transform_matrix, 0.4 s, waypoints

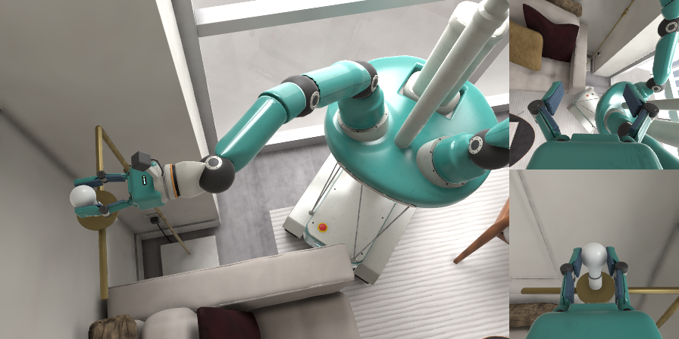R 770 -429 1392, 72 -69 3, -69 -72 0, 40. L 366 288 1335, 36 -72 -60, -67 -64 37, 96. Camera 800 -41 2063, -33 -23 -91, -56 83 -1
right matrix: -0.027 -0.690 0.723 0.770 0.022 -0.723 -0.690 -0.429 0.999 -0.003 0.035 1.392; gripper: 0.040
left matrix: 0.652 -0.668 0.358 0.366 -0.263 -0.643 -0.719 0.288 0.711 0.375 -0.595 1.335; gripper: 0.096

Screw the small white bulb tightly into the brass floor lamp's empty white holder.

right matrix: -0.028 -0.689 0.724 0.769 0.023 -0.724 -0.689 -0.429 0.999 -0.003 0.036 1.392; gripper: 0.056
left matrix: 0.653 -0.667 0.358 0.366 -0.263 -0.643 -0.720 0.289 0.710 0.376 -0.595 1.335
